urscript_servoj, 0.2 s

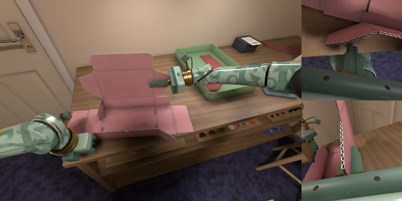R joints 91 43 -111 78 0 55 44, 574 -100 952, 14 98 -14, 99 -14 2, 2. L joints 77 53 -92 128 83 -83 96, 393 160 830, 15 -20 -97, -13 -98 18, 0. Torso joints 285. Base. Head -11 48. Camera 163 -15 1318, 65 -13 -75, -19 -98 0
servoj([1.5844, 0.7436, -1.9340, 1.3572, -0.0006, 0.9531, 0.7750]) # right
rq_move(249) # right
servoj([1.3363, 0.9190, -1.6124, 2.2390, 1.4568, -1.4442, 1.6740]) # left
rq_move(255) # left
set_torso([0.285])
set_base([0.000, 0.000, 0.0000])
set_head([-0.1930, 0.8447])

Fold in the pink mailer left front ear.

servoj([1.5653, 0.7350, -1.9344, 1.3455, 0.0034, 0.9520, 0.7688]) # right
rq_move(254) # right
servoj([1.3276, 0.9194, -1.6123, 2.2295, 1.4470, -1.4331, 1.6614]) # left
set_base([0.000, 0.000, 0.0001])
